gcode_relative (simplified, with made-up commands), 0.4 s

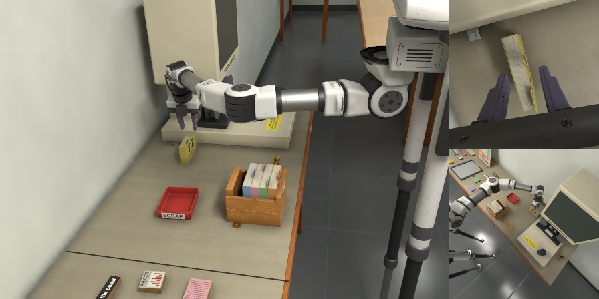R 863 -201 124, 0 -20 -98, -100 -2 0, 38. Base. Camera 343 1105 821, 25 -83 -50, -97 -25 -6

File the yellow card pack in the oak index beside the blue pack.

G91 G1 X2.8 Y-2.9 Z-0.7
